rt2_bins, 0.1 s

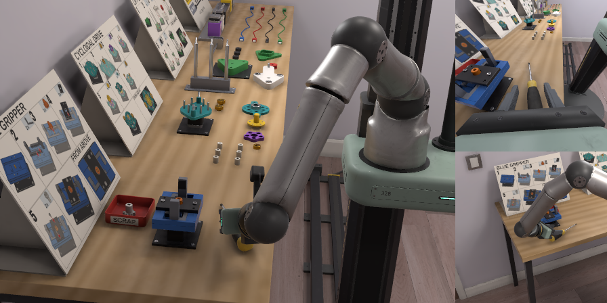R 346 -341 53, -85 -26 -47, -29 96 0, 52. Camera 1626 -270 765, -91 -7 -40, -10 99 4

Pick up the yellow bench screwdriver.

0 127 128 126 128 128 132 133
